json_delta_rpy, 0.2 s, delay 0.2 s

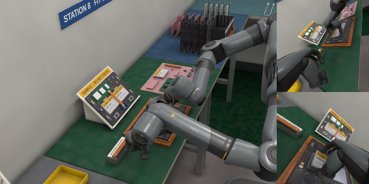R 517 190 41, 1 0 -100, 97 -24 1, 34, tips 17 12 124, 26 79 125, 6 45 63, -14 43 57. L 501 428 76, 0 -1 -100, -70 71 0, 9, tips 17 -28 107, 26 -64 109, 6 -44 74, -13 -40 66. Base. Camera 184 1219 869, 31 -79 -53, -94 -34 -5

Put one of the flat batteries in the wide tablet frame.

{"right": {"position": {"x": -0.1, "y": 1.4, "z": -4.9}, "rotation": {"roll": -0.3, "pitch": 0.3, "yaw": 0.0}, "grip": 0.19}, "left": {"position": {"x": -0.5, "y": 0.8, "z": -0.2}}}
